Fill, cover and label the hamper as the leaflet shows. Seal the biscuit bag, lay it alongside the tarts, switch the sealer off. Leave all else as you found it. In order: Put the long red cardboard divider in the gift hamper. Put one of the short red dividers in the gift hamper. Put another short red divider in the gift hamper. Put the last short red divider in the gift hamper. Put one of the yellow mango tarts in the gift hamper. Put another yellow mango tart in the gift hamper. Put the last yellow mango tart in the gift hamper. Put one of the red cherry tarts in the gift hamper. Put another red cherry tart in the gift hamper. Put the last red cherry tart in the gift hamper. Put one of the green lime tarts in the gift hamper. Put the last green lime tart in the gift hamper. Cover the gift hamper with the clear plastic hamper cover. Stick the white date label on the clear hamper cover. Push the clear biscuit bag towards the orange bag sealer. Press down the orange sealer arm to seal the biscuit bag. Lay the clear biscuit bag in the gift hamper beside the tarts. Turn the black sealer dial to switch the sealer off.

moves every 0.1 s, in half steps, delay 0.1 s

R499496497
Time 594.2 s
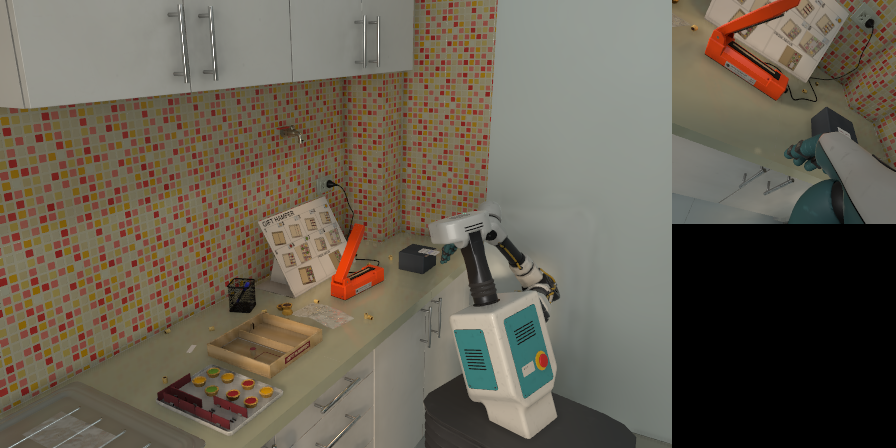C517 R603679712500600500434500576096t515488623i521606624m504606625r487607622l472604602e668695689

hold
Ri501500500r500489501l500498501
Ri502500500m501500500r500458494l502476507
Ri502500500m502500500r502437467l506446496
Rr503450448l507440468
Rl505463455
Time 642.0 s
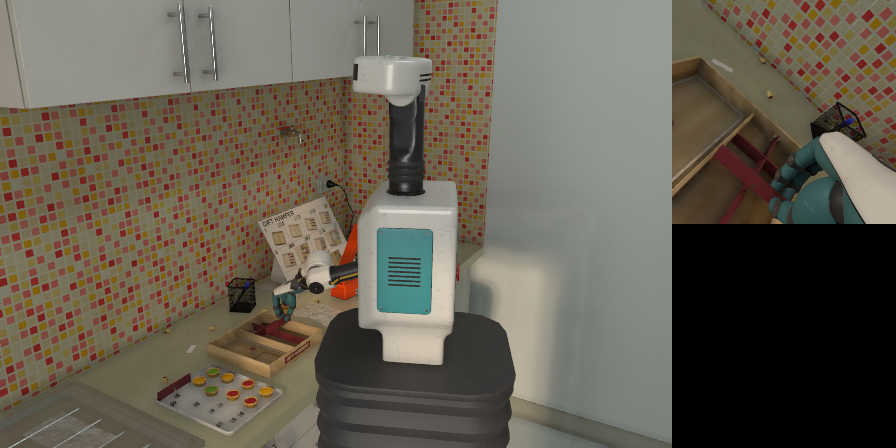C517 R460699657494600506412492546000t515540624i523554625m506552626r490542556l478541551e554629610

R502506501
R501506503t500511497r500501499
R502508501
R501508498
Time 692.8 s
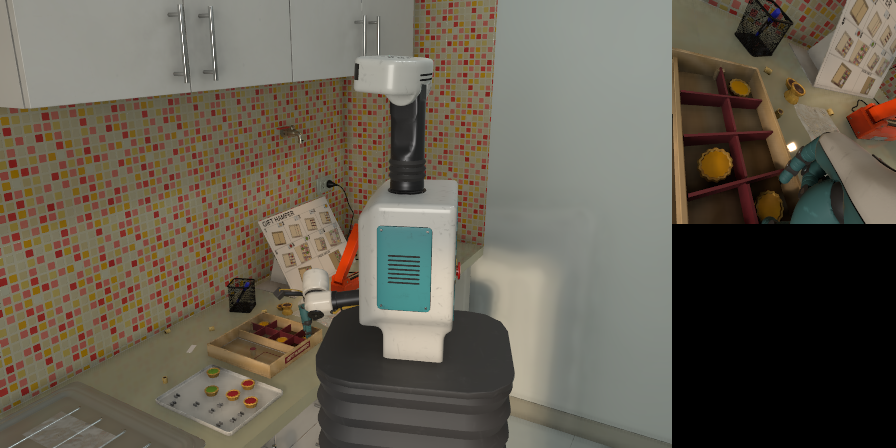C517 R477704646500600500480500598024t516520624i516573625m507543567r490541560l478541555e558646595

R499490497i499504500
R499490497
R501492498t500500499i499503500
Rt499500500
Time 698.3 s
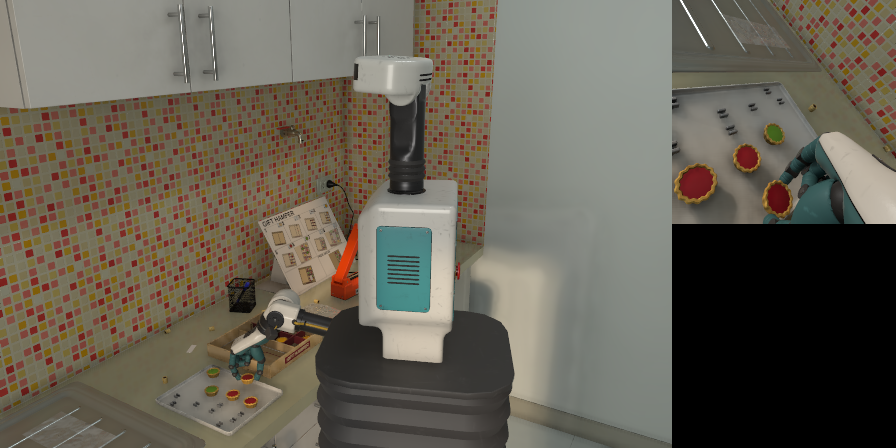C517 R440702586500600499400500509020t515522624i515570625m507544568r490541560l479540555e538664559

R485444575500546500500
R485448592501554498500
R487452605501560498500
R488460608501560498500
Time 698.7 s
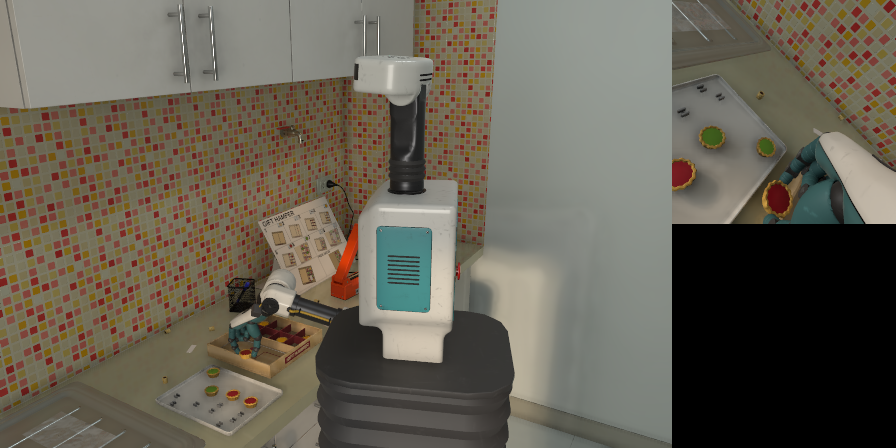C517 R437691607500600499412501548020t515522624i515570625m507544567r490541560l479540555e533661569

R492472609502560501500
R494484610502560501500
R498496611503560499500
R497504613501560498500
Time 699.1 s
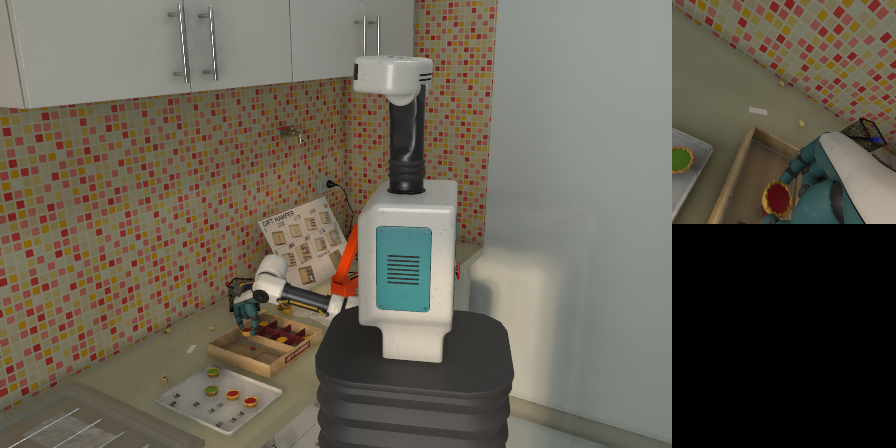C517 R436689626500600499435501576020t515522624i515570625m507544567r490541560l479540555e526657580

R497510613501562498500
R494512608502560501500
R493510599503556499500
R491512586503550499500
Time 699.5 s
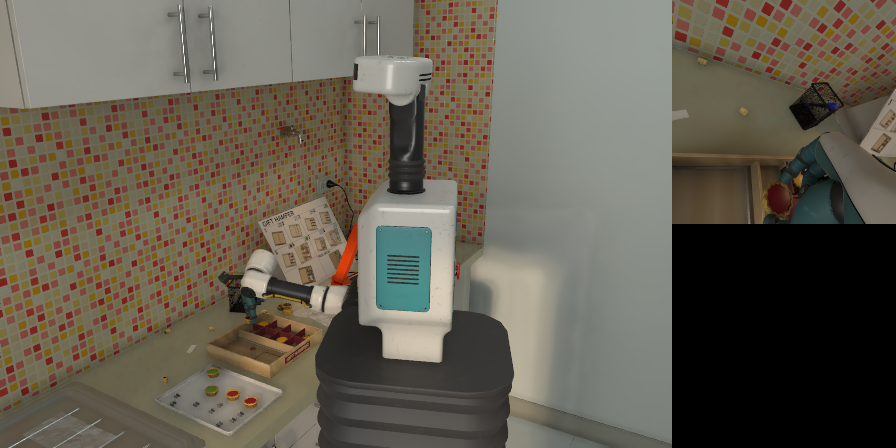C517 R435691649500600499471501596020t515522624i515570625m507544567r490541560l479540555e513651587

R495520558502534501500
R497526527502520501500
R502520505
hold
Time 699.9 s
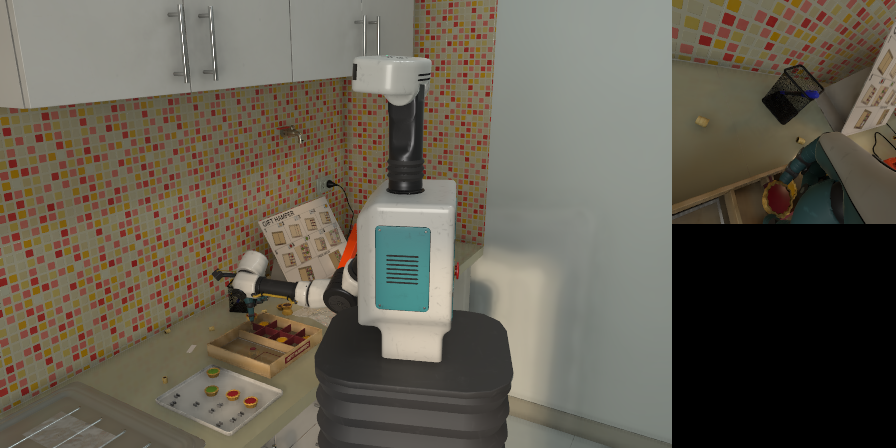C517 R434696657500600499488500599020t515522624i515570625m507544567r490541560l479540555e505647588

hold
hold
R499498497
hold
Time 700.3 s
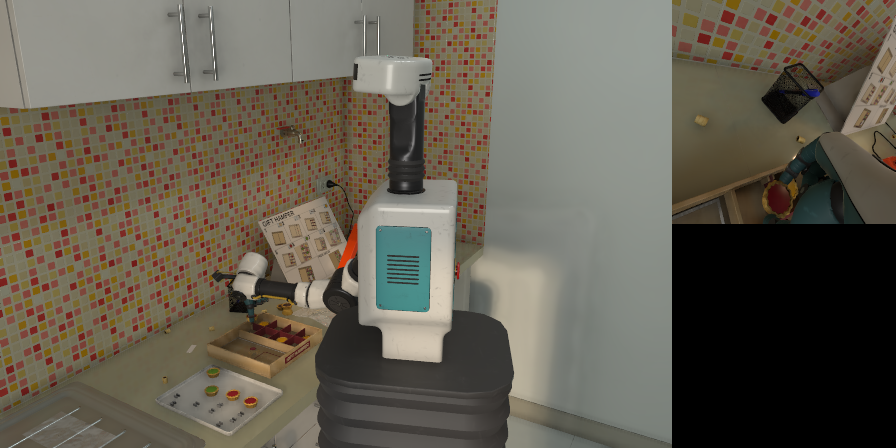C517 R434696657500600500488500599020t515522624i515570625m507544567r490541560l479540555e505647588

hold
R503508497500502500500
R503520497
R503528497
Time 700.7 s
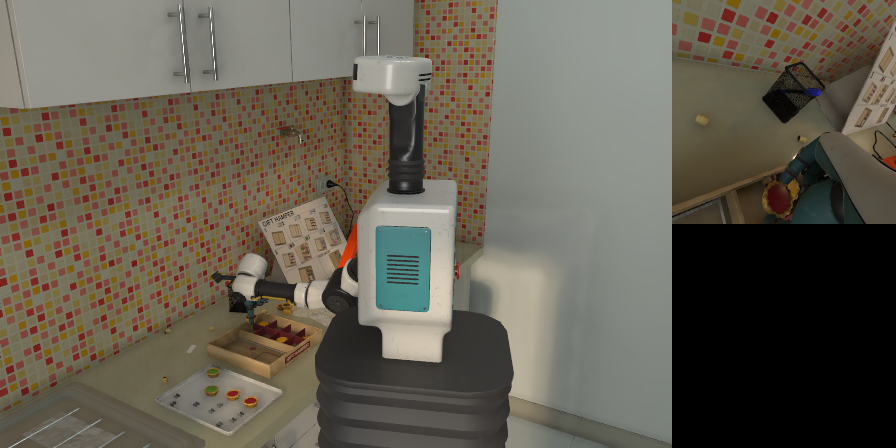C517 R434698657500600499489501599020t515522624i515570625m507544567r490541560l479540555e505647587

R503526499
R503526499
R501522498
R501512496t499504500i501495500
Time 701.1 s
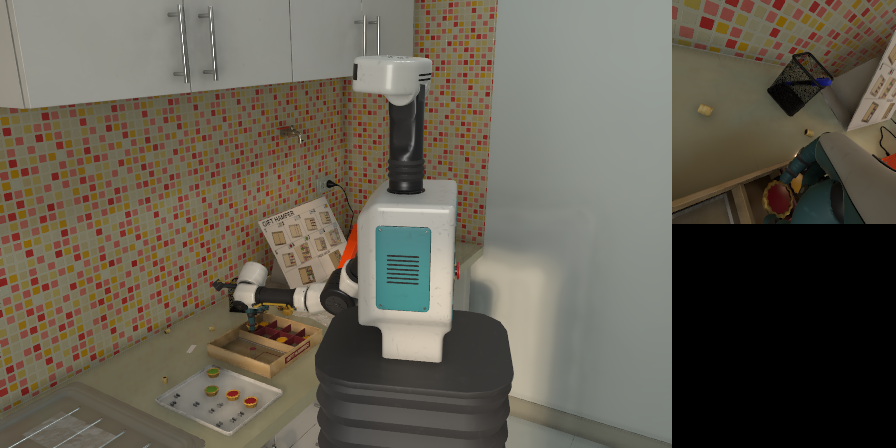C517 R435704657500600499489501599020t515522624i515570625m507544567r490541560l479540555e503647586

hold
hold
hold
hold
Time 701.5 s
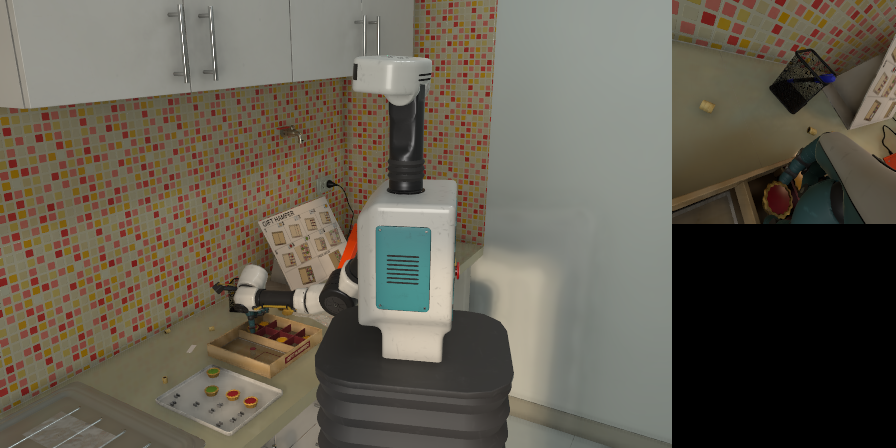C517 R435705657500600500489500599020t514522624i515570626m507544567r490541560l479540555e503647586

hold
hold
R503496499
R504494499
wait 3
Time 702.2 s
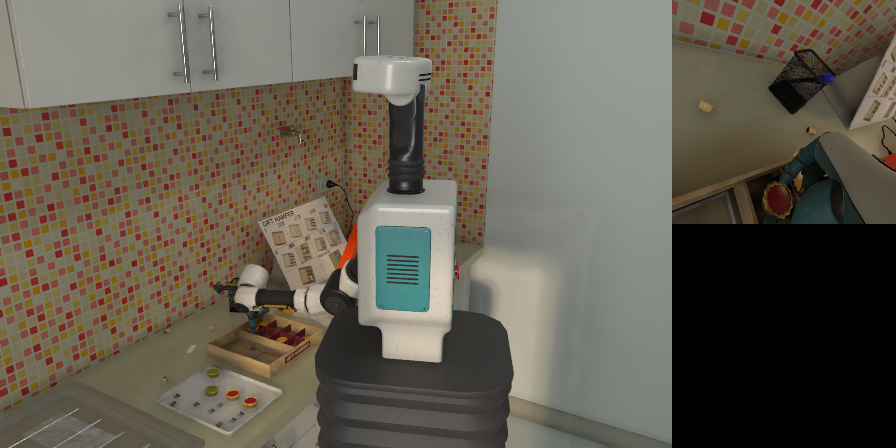C517 R435705657500600500489500599020t514522624i515570626m507544567r490541560l479540555e504647586

Rt501504499i501497499
Rt500501500i500499500
Rt500499500i500501500
Rt500496500i500503500
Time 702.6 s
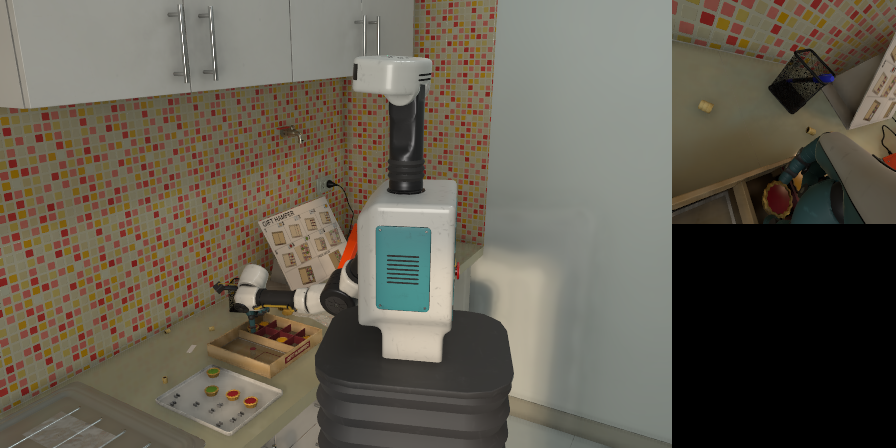C517 R435705657500600500489500599021t514521624i515571626m507544567r490541560l479540555e504647586

Rt500496500i500504500
hold
hold
hold
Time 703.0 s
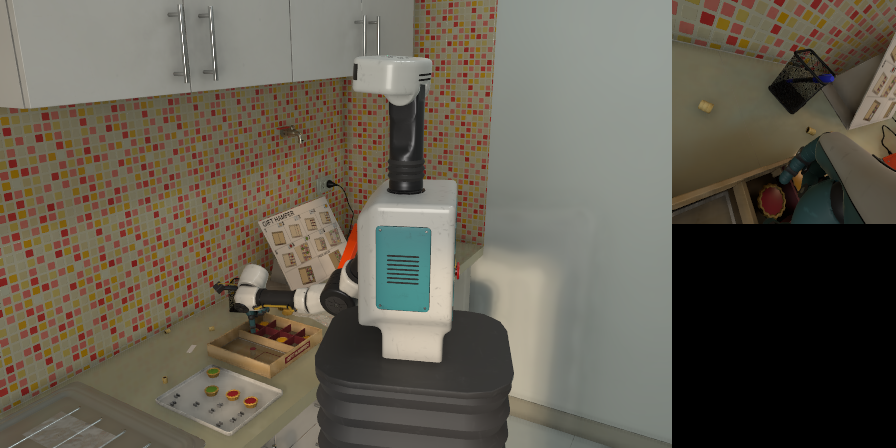C517 R435705657500600500489500599024t514519624i515572626m507544567r490541560l479540555e504647586

Ri499504500
R501494498
Rt500497500
R501490498i499504500
R503488497i500504500
hold
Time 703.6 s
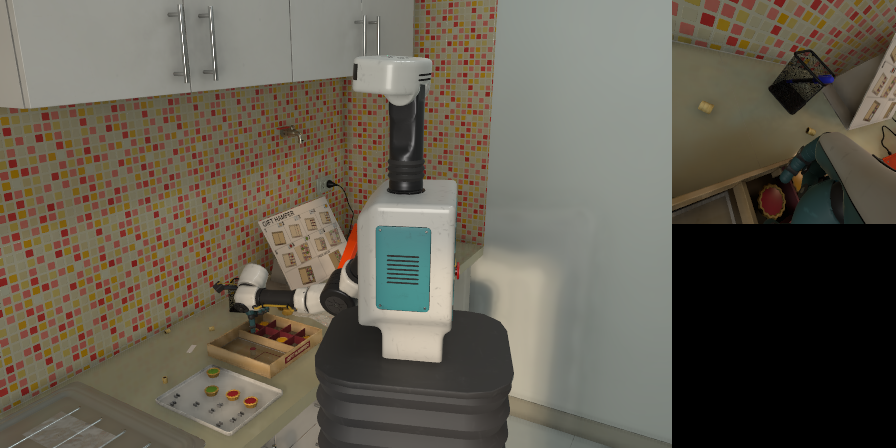C517 R435704657500600500489500599027t514518624i515575625m507544567r490541560l479540555e504647586

Rt500501500
hold
R501496498i500500501
hold
R501484498t500497500i500504500m500500503r500500502l500500502
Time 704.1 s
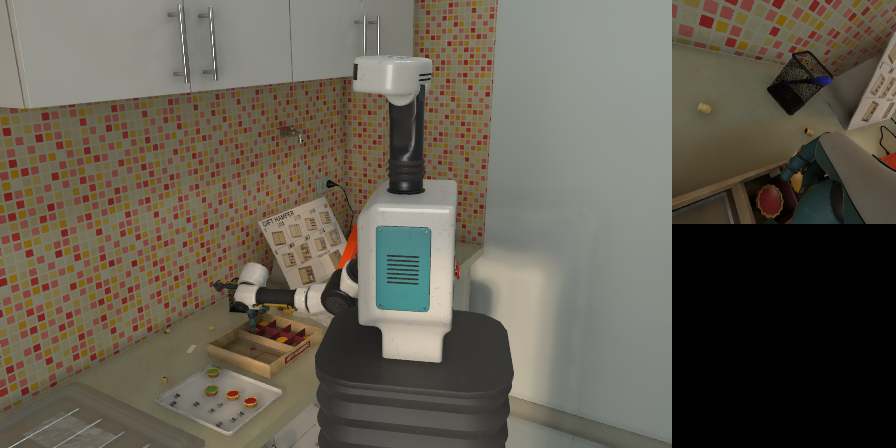C517 R435703657500600500489500599027t514518624i515576626m507544567r490541560l479540555e504647586

R501464498t501498500m500499505l500499504
R501452490500492500500t501498500i500502499m500499505
R500454470500478500500i500499500r500500502
R501466448500462500500i500498500m499500502r500500502l500500501
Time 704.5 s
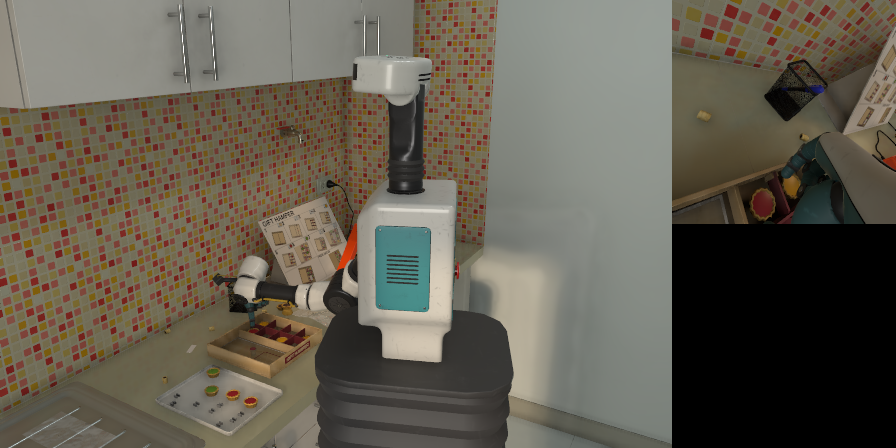C517 R435696655500600500483500598031t515516624i515579625m507543573r490541562l478539558e508649587

R500474428500450500500r500500502l501500501
R499480417500444500500r500500502
R497482410500442500500
R497484410500442500500r500500502
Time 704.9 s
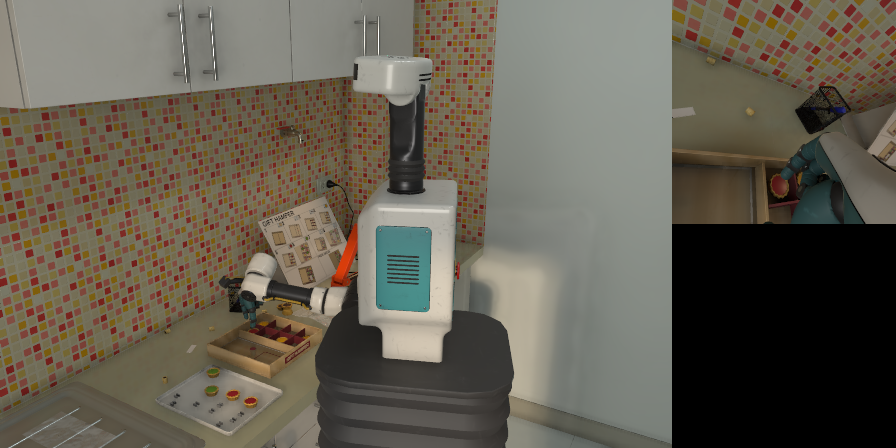C517 R434692640500600500449500586030t515516624i515578625m506543574r490541565l479539559e519654584

R495486410498442499500
R495488410498442499500
R495490410498442499500
R496492408499442502500
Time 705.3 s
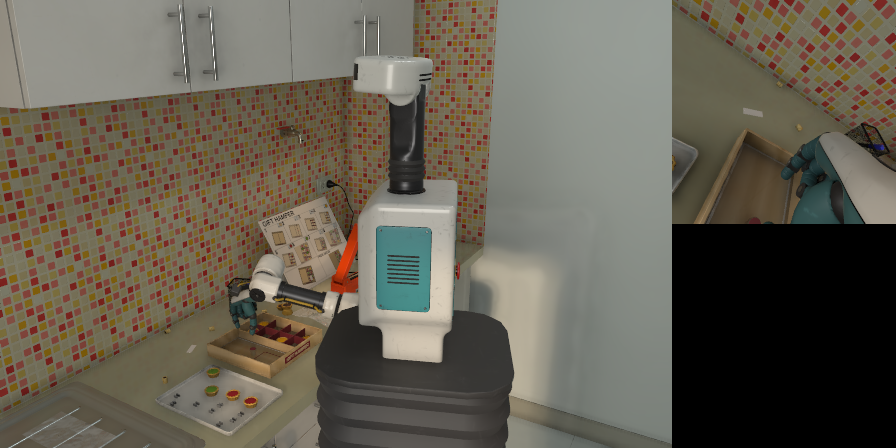C517 R434690622501600500420500559030t515516624i515578625m506543574r490541566l479539559e527657580

R496496408499442502500
R498498406498442499500
R497502406498442499500
R497504406498442499500
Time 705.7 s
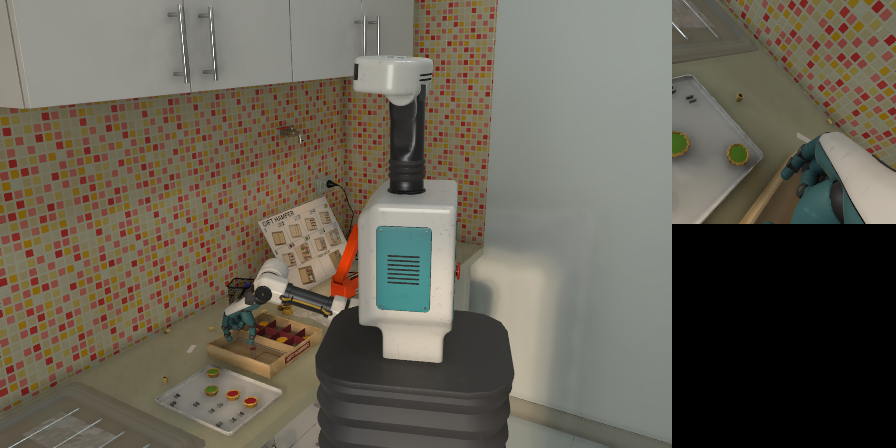C517 R433690604500600501403500523030t515516624i515578625m506543574r490541566l479539559e530660574

R498506406498442499500
R498506406498442499500
R498506406498442499500
R497506410500444500500
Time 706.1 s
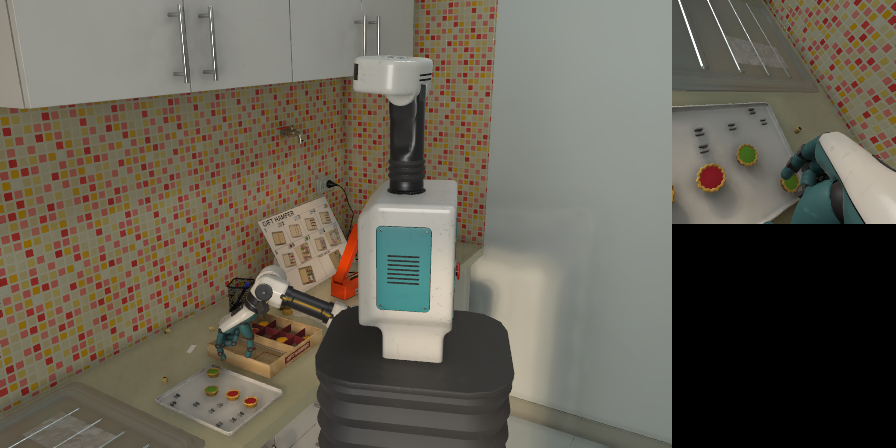C517 R433692586501600500401501483030t515516624i515578625m506543574r490541566l479539559e528662566

R498506419500448500500
R499512441498462499500
R501524466498476499500
R501526485
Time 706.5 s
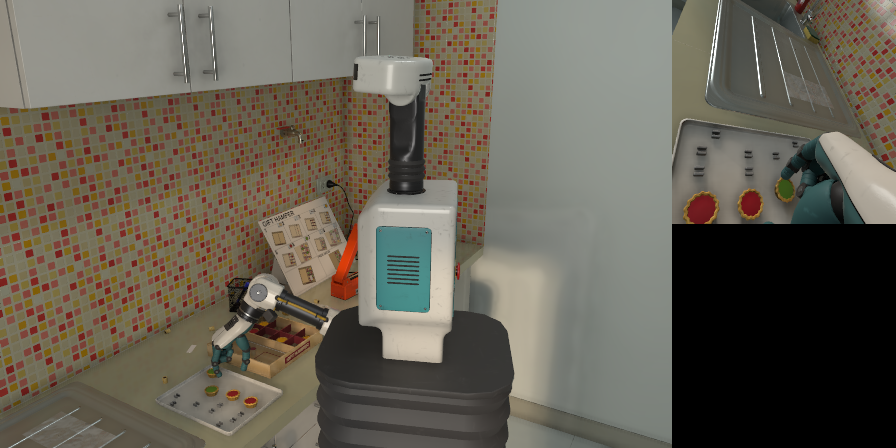C517 R432695573501600500410501456030t515516624i515578625m506543574r490541566l479539559e525663560

hold
hold
R501498498500500500500
hold
R500500500
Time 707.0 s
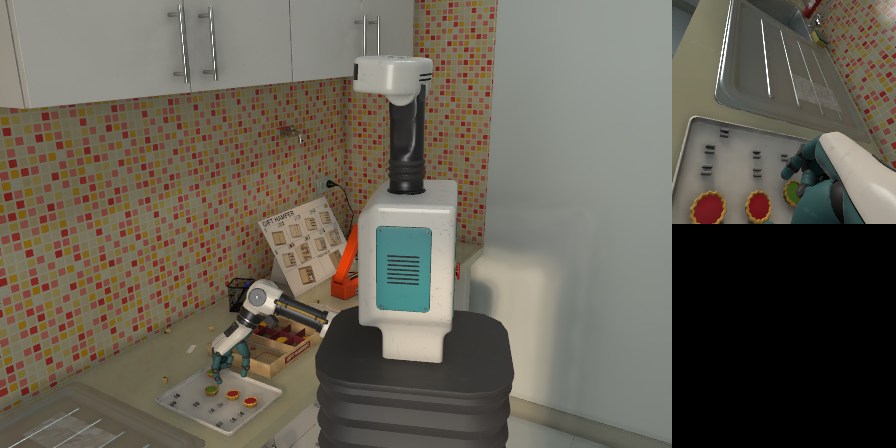C517 R433697573501600500411500455030t515516624i515578625m506543574r490541566l479539559e525663559

R498512499
R498528499
R499538497499500502500
R501540498
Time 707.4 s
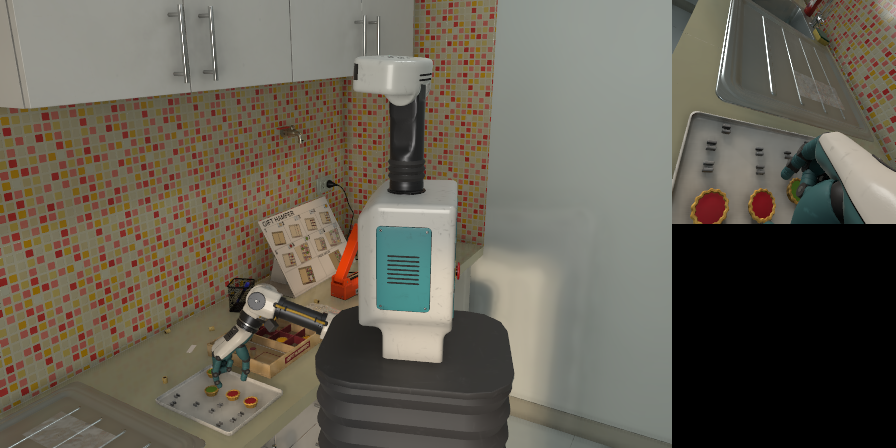C517 R432702573500600500411500455030t515516624i515578625m506543574r490541566l479539559e526663559

R501536498
R501532498
R501518498
hold
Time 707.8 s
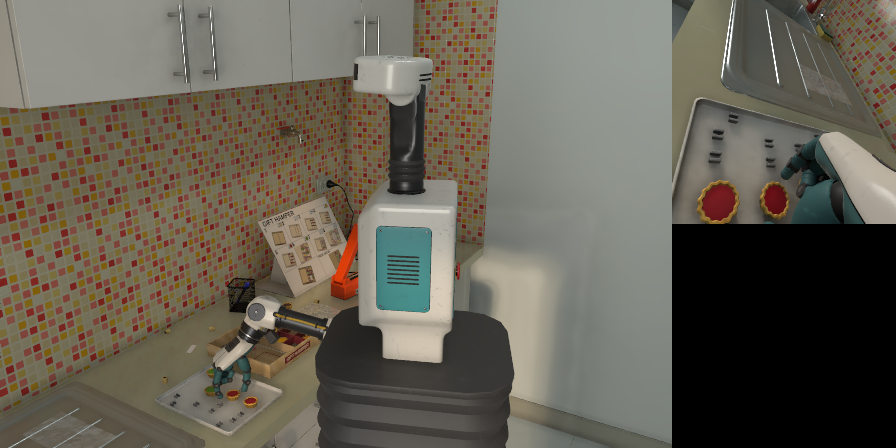C517 R432709573500600499411500455030t515516624i515578625m506543574r490541566l479539559e527663558

hold
Rt500505500i500495500
hold
Ri500495500
R499498497t500504500i500495500
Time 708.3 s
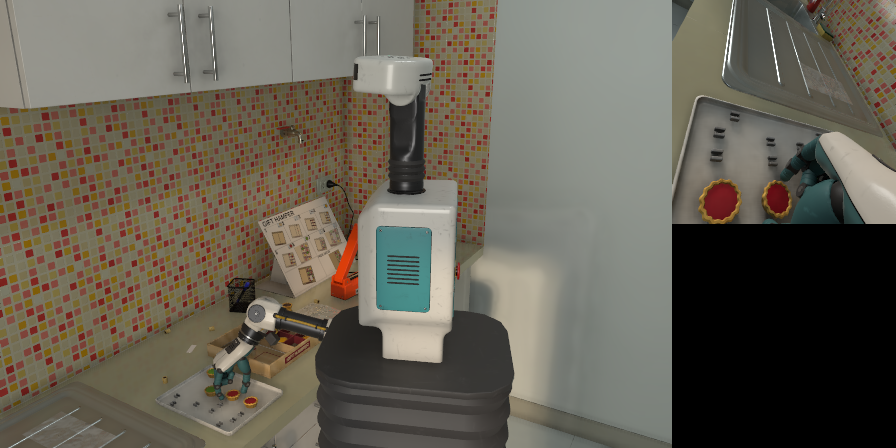C517 R432709573500600500411500455024t515520624i515574626m506543574r490541566l479539559e527663558

Ri500495500
Rt500504500
Rt500502499i500497499r500500499
Rt500504499i500495499m500500498r500500497l500500498
Rm501500497
